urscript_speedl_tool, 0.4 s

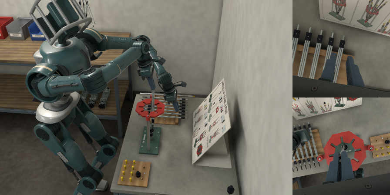R 17 796 1214, 26 96 -5, -12 -2 -99, 4. L 159 1056 1381, 35 94 -5, -13 0 -99, 21. Base. Camera 1149, -1 58 82, 100 2 0

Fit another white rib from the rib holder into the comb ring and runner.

speedl(in_tool([-0.006, -0.001, 0.022, 0.00, 0.00, 0.00]), a=5) # right
rq_move(255) # right
speedl(in_tool([-0.035, -0.001, 0.020, 0.01, -0.28, 0.00]), a=5) # left
rq_move(206) # left
set_base([0.000, 0.000, 0.000])
